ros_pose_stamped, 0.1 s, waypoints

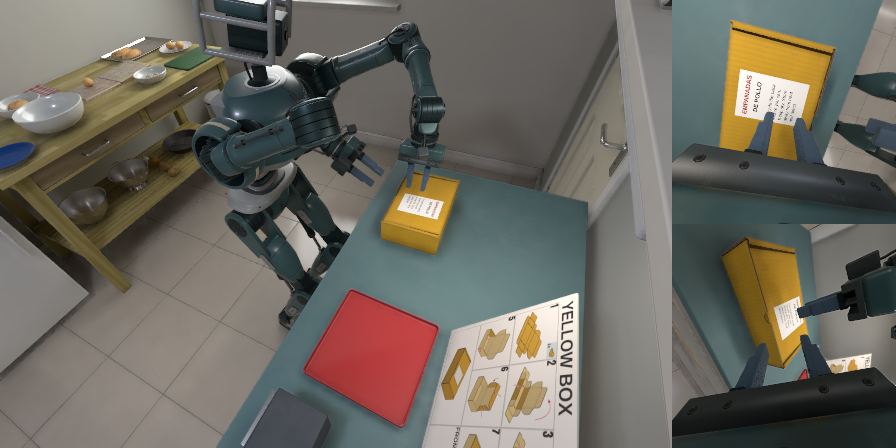R 362 2 140, 85 3 -53, 53 1 85, 45. L 479 25 130, 1 -19 -98, -100 -2 -1, 29. Base. Camera 649 -699 755, -36 58 -73, 89 46 -7
right_pose: {position: {x: 0.3616, y: 0.0021, z: 0.1403}, orientation: {x: 0.609, y: 0.628, z: 0.349, w: 0.336}}
right_gripper: {position: 0.0450}
left_pose: {position: {x: 0.4790, y: 0.0253, z: 0.1304}, orientation: {x: 0.710, y: -0.698, z: 0.071, w: 0.062}}
left_gripper: {position: 0.0291}
base: {forward: 0.0000, left: 0.0000, turn_left: 0.000}

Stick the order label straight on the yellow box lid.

right_pose: {position: {x: 0.3626, y: 0.0017, z: 0.1401}, orientation: {x: 0.607, y: 0.627, z: 0.351, w: 0.340}}
left_pose: {position: {x: 0.4956, y: 0.0558, z: 0.1678}, orientation: {x: 0.713, y: -0.695, z: 0.067, w: 0.063}}
left_gripper: {position: 0.0454}
base: {forward: 0.0001, left: 0.0002, turn_left: 0.000}
